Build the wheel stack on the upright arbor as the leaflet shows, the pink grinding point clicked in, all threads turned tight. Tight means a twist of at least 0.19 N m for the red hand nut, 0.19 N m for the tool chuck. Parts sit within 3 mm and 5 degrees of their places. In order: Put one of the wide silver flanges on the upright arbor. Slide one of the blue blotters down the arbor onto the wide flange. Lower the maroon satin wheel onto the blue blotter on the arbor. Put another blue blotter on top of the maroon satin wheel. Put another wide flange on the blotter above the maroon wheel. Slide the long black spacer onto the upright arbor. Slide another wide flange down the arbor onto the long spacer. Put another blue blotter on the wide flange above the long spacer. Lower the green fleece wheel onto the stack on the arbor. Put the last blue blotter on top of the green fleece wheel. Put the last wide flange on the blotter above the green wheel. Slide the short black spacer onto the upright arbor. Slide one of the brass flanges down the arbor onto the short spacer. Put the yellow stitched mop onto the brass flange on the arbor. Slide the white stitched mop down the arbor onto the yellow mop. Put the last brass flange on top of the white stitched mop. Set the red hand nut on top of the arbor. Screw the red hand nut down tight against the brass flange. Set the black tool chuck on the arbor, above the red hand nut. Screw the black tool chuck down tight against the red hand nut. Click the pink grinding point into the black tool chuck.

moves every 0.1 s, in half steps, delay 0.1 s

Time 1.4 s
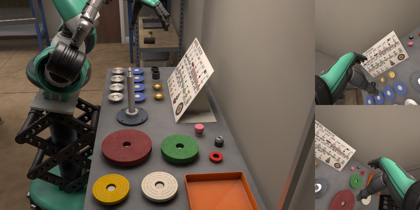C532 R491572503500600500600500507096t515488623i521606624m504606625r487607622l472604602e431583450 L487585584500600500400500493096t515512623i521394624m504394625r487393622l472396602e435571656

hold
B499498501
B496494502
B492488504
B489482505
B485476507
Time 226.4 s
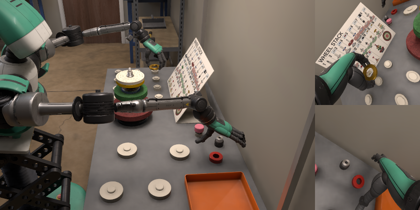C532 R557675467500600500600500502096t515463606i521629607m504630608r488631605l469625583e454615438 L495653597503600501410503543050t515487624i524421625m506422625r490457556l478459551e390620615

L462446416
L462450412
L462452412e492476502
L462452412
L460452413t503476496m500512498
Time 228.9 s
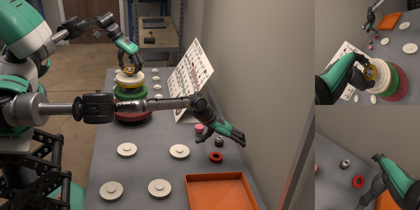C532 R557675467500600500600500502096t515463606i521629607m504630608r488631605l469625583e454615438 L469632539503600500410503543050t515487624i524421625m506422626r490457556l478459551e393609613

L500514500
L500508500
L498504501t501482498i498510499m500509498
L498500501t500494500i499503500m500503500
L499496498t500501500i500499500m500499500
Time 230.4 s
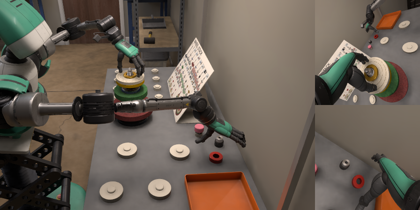C532 R557675467500600500600500502096t515463606i521629607m504630608r488631605l469625583e454615438 L469634539503600500410503543080t515501624i524406625m506405625r490460562l479461557e393610613

Rt501509508i501490510m501493506r499476509l501493508 Ll500500502
Rt501516513i502482514m502485512r500433502l503462522 Lr500499502
Rt501519513i502482512m502483513r502420476l507426508
Rt500516509i502489507m501486510r503439453l508424473
Ri501492504m501489506l506455456 Lr500500501
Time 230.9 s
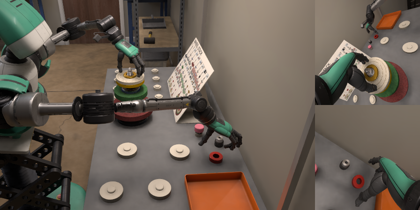C532 R557675467500600500600500502096t516481620i523611622m506615621r488553596l474565602e454615438 L469634539503600500410503543080t515501624i524406625m506405625r490460565l478461559e393610613

Rr501494481l503487470
Rl500500488
R500502500t500503501i500497501m500496500r500500498l501501496 L500496500
R497512499t500508501i500492501m500491500 L498480501
R496526497t500512501i500489501m500488500 L495462503500498500500
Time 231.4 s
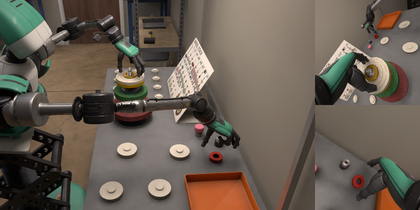C532 R557676467500600500600500502096t516490624i524602625m506603625r490540566l479539560e454616437 L469633539503600500410503543080t515501624i524406625m506405625r490460566l478461559e393609613

R495534494t499511500i500488500m500488500 L486440516e489474501
R495536496t499504501i500499500m500498500l500500499 L474430533498496501500
R496536497t500514501i499494501m500493500r500500498l500500498 L461446560495488503500
R496536500t500503500i500499500m500499500r501500500l500500499 L451478579490482503500
R498534501t501513500i500493500m500493500r500500499l500500499 L447506590491480505500
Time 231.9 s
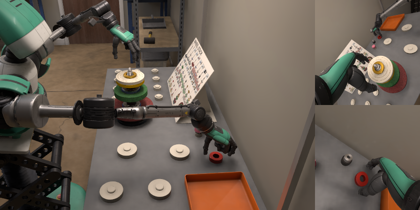C532 R556685466500600500600500502071t515506625i523592626m506591625r490540565l479539559e454619437 L463620548502600498407503537080t515501624i524406625m506405625r490460566l478461559e388606615

R500530500t501520498i500489500m500490499r500500497l500500497 L447524590493482504500
R500520500t500498500i500501500m500499500r500500501l500500501 L448532587493484504500
Rt499494499i500501499m500499500 L447534586493486504500
Ri500498499m500496500 L447532586493486504500
Ri500490499m500488500 L448532587494486505500
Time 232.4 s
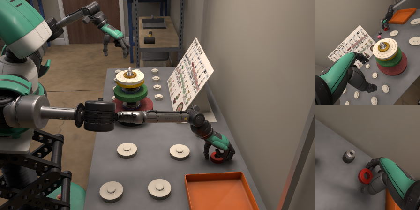C532 R556690467500600500600500502062t515510625i524587626m506586625r490540566l478539559e454623438 L449627571501600490402503522080t515501624i524406625m506405625r490460566l478461559e362613623

Rt500499500i500488500m500488500 L448534587494484505500
Rt500502500m500501500 L448534587493484504500
Rt501514499i500497500m500498499r500500499l500500499 L450532582493484504500e417516482
Rt502526497i499493499m500493498r500500497l501500497 L453530576493486504500e431518479
Rt502532494i499489498m499486497 L466526556496490502500
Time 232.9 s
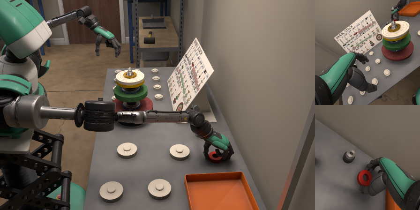C532 R556690467500600500600500502048t515514624i524576625m506577625r490540566l478539559e454622438 L436635593500599484400501508080t515501624i524406625m506405625r490460566l478461559e336618620

Rt502526495i498485497m499488497r500500497 L480522535
Rt502528493i498482496m500485496r500500497l500500498 L490512516501500502500
Rl500500498
Rm500486496r500500497l500500498
Rr500500497l501501498
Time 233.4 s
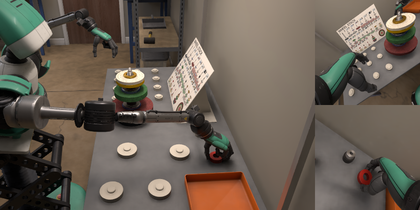C532 R556690467500600500600500502045t515516624i524576625m506575625r491540561l479539555e454622438 L432639599499598482400500505080t515501624i524406625m506405625r490460566l478461559e328619617

hold
Rr499501497l500501498
R499496498
R499484498
R497468499r500501499l500501498
R486452503
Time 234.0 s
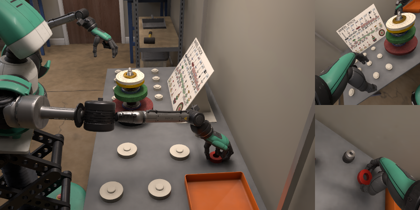C532 R556689466500600500600500502044t515516624i523576625m506575625r490540557l479541552e454622437 L432639599499598483400500505080t515501624i524406625m506405625r490460566l478461559e328619617

R473444505500498500500e494444458
R466452504500490500500r500502499e489446452
R462466504500480500500
R460476505501472502500
R458476506501466502500
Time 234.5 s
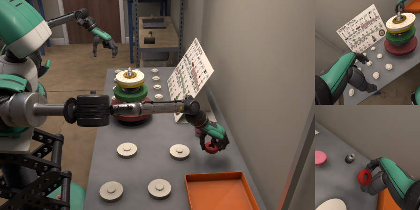C532 R549677468501600500599499511044t515516624i523576625m506575625r490543556l478542551e451609423 L432639599499598482400500505080t515501624i524406625m506405625r490460566l478461559e328619617

R454474508501462502500
R448472509501462502500
R444468509500462500500
R439470509500460500500e474488448
R437468510501460502500e474490453
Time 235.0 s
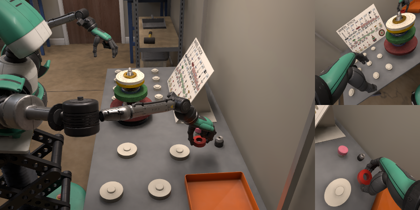C532 R537671469500600500592500540044t515516624i523576625m506575625r490543556l478542551e446607412 L432639599499598482400500505080t515501624i524406625m506405625r490460566l478461559e328619617

R435470509501460502500e474498455
R436470511501460502500e475498459
R437470510501460502500
R438468511501462502500
R439468513501462502500
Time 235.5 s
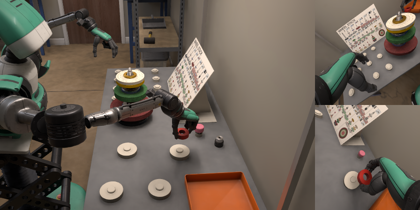C532 R519663472501600500570500572044t515516624i523576625m506575625r490543556l478542551e438605399 L432639599499598482400500505080t515501624i524406625m506405625r490460566l478461559e328619617

R441470517501460502500
R445470519501460502500
R446470521501460502500
R449470524500460500500
R451470527500460500500e503490505
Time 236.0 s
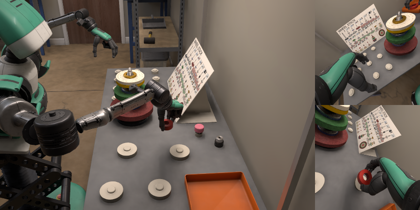C532 R506656476500600500544500590044t515516624i523576625m506575625r490543556l478542551e436606395 L432639599499598483400500505080t515501624i524406625m506405625r490460566l478461559e328619617

R455470530501462502500
R457468534501462502500
R457470535499462503500
R458470537498460501500t501529493i499484497
R462470540500460500500
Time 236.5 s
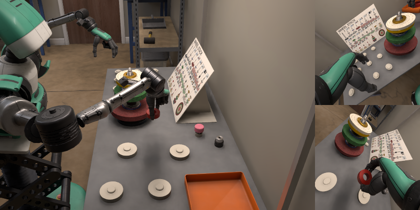C532 R493647485500600500507500600044t515516624i523576625m506575625r490543556l478542551e438604399 L432639599499598483400500505080t515501624i524406625m506405625r490460566l478461559e328619617

R466470542501462502500
R467470546501462502500
R469470550500462500500e524486546
R472470550500462500500e525486553
R474468554500462500500e522484556
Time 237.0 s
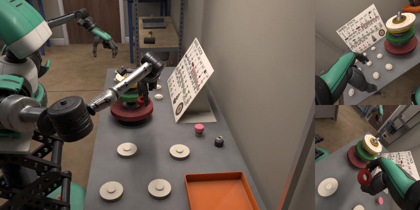C532 R485641495500600500476500597044t514516624i524576625m506575625r490543556l478542551e443602407 L432639599499598483400500505080t515501624i524406625m506405625r490460566l478461559e328619617

R475470556500462500500
R478470558500462500500
R479470560501462502500
R479470560500462500500
R479470560500462500500t504529493e509486583
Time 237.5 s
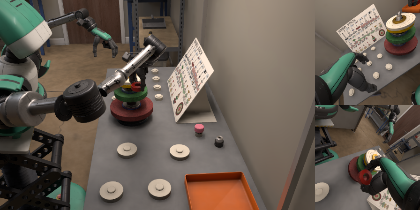C532 R478632512500600500441500581044t514516624i524576625m506575625r490543556l478542551e450599429 L432639599499598483400500505080t515501624i524406625m506405625r490460566l478461559e328619617

R479470560500462500500e503482589
R480472557500462500500
R480476553500462500500
R484478548500464500500
R487478545500464500500
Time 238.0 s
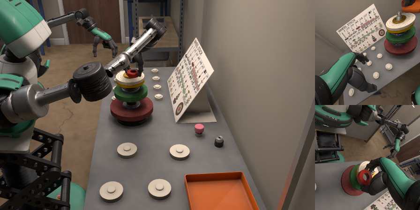C532 R473626525500600500419500558044t515516624i524576625m506575625r490543556l478542551e450597448 L432639599499598483400500505080t515501624i524406625m506405625r490460566l478461559e328619617

R485480541499464498500
R483482542499470498500
R484486540500480500500
R489500531500490500500
R492512520
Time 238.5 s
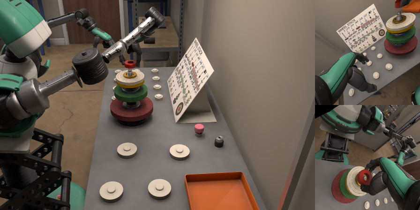C532 R469621538499600500406499533044t515516624i524576625m506575625r490543556l478542551e442596475 L432639599499598483400500505080t515501624i524406625m506405625r490460566l478461559e328619617

R497520508
R499520503
R500512500
hold
hold
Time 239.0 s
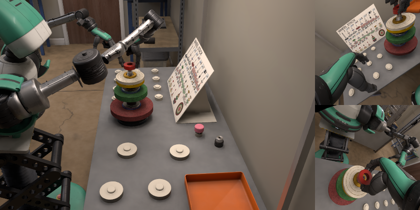C532 R469625539500600500405500533044t515516624i524576625m506575625r490543556l478542551e443598474 L432639599499598483400500505080t515501624i524406625m506405625r490460566l478461559e328619617

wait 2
R500508500
R498516501
R496520502
R498518501
R501514502
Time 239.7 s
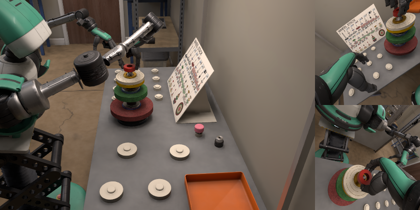C532 R468629540500600500405500533044t515516624i524576625m506575625r490543556l478542551e444600472 L432639599499598483400500505080t515501624i524406625m506405625r490460566l478461559e328619617

R500508500
R500506500
R502506499
R500506500
R498506501t504529493i497483496
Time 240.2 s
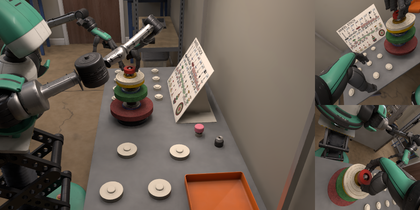C532 R468630540500600500405500533044t515516624i524576625m506575625r490543556l478542551e444600472 L431639599499598483400500505080t515501624i524406625m506405625r490460566l478461559e328619617

R497506499
R498506496
R499506498
R502506499500506500500e504492491
R503504501500540500500
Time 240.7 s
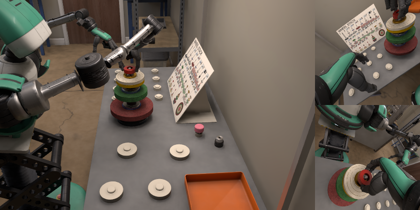C532 R468630540500600500406500533044t514515624i523575625m506574624r490543556l478542551e445600471 L432639599499598482400500505080t515501624i524406625m506405625r490460566l478461559e328619617

R502504499500578500500
R502506499501602502500e529482368
R499504498501612502500
R499504498501618502500e492452387
R498504501500618500500
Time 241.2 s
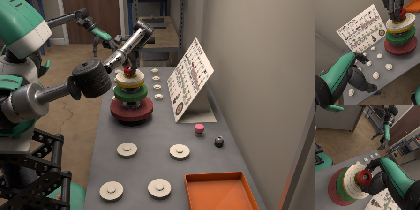C532 R469630540500600499455501589044t515515624i523575625m506574624r490543556l478542551e449595448 L432639599499598483400500505080t515501624i524406625m506405625r490460566l478461559e328619617

R498504501502614499500t503530493i499485497m500488497e455414442
R496504502503610501500
R495504503503606501500e421390509
R493504504500606500500
R495504503500608500500
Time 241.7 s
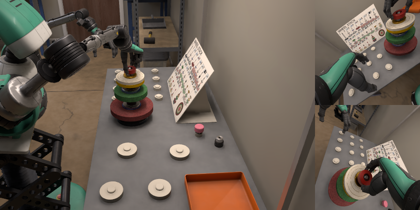C532 R469630539500600500558500581044t511515624i523575625m506574625r490543556l478542551e432567439 L432639599499598483400500505080t515501624i524406625m506405625r490460566l478461559e328619617

R497504504500610500500t508530493m500487496e435446576
R497504504500612500500e476488575
R496502505500614500500e507518580
R496502506499616498500e526542586
R496502506497616499500e536562592
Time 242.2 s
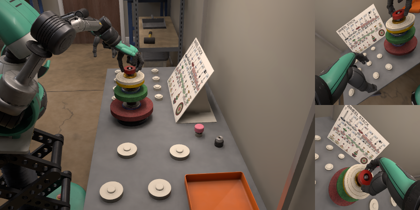C532 R469630539500600501600500505044t512515624i523575625m506575625r490543556l478542551e425562453 L432639599499598483400500505080t515501624i524406625m506405625r490460566l478461559e328619617

R495500507498602501500t509530493i498485497e536570583
R496492506500562500500e524548551
R496488506e512522519
R498488505500504500500
hold
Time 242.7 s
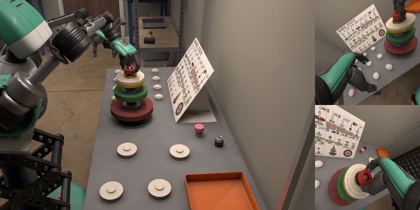C532 R468630539500600500586500449045t514516624i523576625m506575625r490543556l478542551e432574468 L432639599499598483400500505080t515501624i524406625m506405625r490460566l478461559e328619617

R499488507
hold
R499490507t505519497i499488498m500490498
R500496504t501504500i500497500m500498500
R499502503502486499500t500499500i500501500m500501500e518512482
R501502502502444499500t500499500i500501500m500501500e540520441
R501502502501406502500t500498500i500502500m500502500
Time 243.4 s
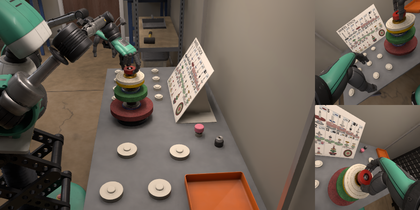C532 R468630539500600500588500452047t514515624i523578626m506577626r490543556l478542551e434575467 L431639599499598483400500505080t515501624i524406625m506405625r490460566l478461559e328619617

R502500499501388502500t500498500i500502500
R499498498502384499500t500493500i500506500m500506500r500499502l500499501
R499498498502384499500t501494500r500497503l500498505
R499500498500384500500t501496500r500498506l500499504e529552413
R502502499501386502500t501500500i501501500m501502500r500499504l501498504
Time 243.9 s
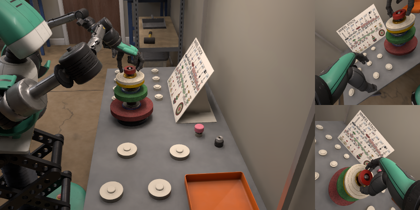C532 R468630539500600499590500543059t514509624i523583626m506583626r490541558l478541552e444583443 L431639599499598483400500505080t515501624i524406625m506405625r490460566l478461559e328619617

R502500499503388501500l501499504
R502500499503390501500t500501500r500500502l501499504
R502500499501390502500r500500502
R500500500501386502500r500500502e519558542
R498500501501384502500r500500502l500500501
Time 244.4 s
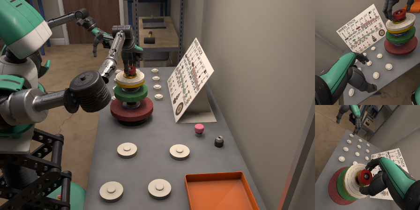C532 R469630539501600499512501599061t515509624i524584626m507585626r490540563l479539559e451600435 L432639599499598483400500505080t515501624i524406625m506405625r490460566l478461559e328619617

R498500501501384502500r500500502e504524590
R498500501501384502500t500503500i500498500m500497500r500500502
R498498501501388502500t500508500i500493500m500491500
R496502502499396503500t500512500i500489500m500488500e460476633
R496500502498428501500t500503500i500496500m500496500
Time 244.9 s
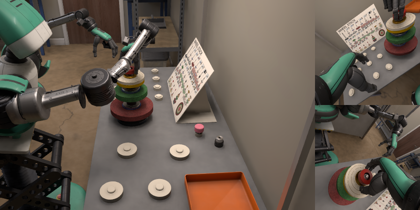C532 R469630539500600501416499554051t515514625i524580626m507579626r490540566l479539560e449605465 L432639599499598483400500505080t515501624i524406625m506405625r490460566l478461559e328619617

R497496499497468499500t500503499i499500499m500499498r500500499l500500499
Rt500513498i499497499m500496498r500500497l500500498
Rt501521496i499493498m499492497l501500497
Rr500500497
R500496500500528500500t501521496i499489499m500488498r500500497l501501497e515494454
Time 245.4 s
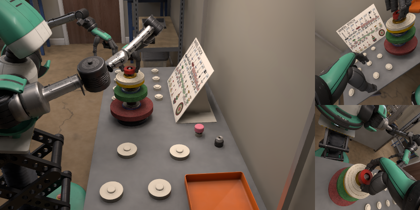C532 R469631539500600500406500533046t515517624i523578625m506578625r490540563l479539558e446603471 L432639599499598483400500505080t515501624i524406625m506405625r490460566l478461559e328619617

R500496500500568500500
R499498498500598500500i499489499r500500497l500500498e534492373
R499498498500610500500r500500497l500500498
R499498498502614499500
R500498500502614499500e490454402
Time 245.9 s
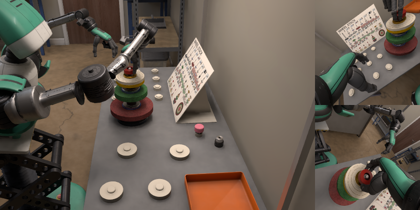C532 R469631539500600499441501581045t515517624i524577625m506577625r491540559l479539554e451601449 L432639599499598483400500505080t515501624i524406625m506405625r490460566l478461559e328619617

R500498500502612499500r499501498l500501498
R500498500500610500500
R500496500500610500500e457412486
R498496501500608500500
R498496501499608498500t502522495r500502499l500501499e444408540
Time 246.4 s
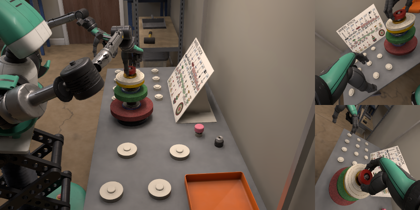C532 R468631539499600500545501589045t515517624i524577625m506577625r490541557l479541551e442581434 L432639599499598482400500505080t515501624i524406625m506405625r490460566l478461559e328619617

R500496500500612500500
R500496500499614498500e462452580
R501496502499614498500e475480591
R501496502500614500500
R500496500500614500500e480508605
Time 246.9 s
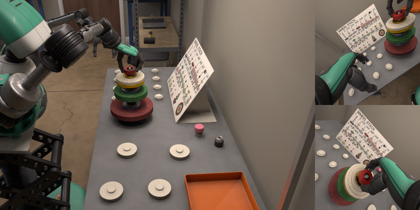C532 R468631539500600501599500510045t514516624i524576625m506576625r490543556l478542551e433569454 L432639599499598483400500505080t515501624i524406625m506405625r490460566l478461559e328619617

R498496501498600501500t502514498i499495499m500494498e499532590
R498498501498568501500t500503500i500499500m500499500e513542561
R500498500499518503500t500499500i500501500m500501500e527540513
R499498498499454503500t501499500i500502500m500501500e540528455
R499500498501406502500t501498500i500502500m500502500
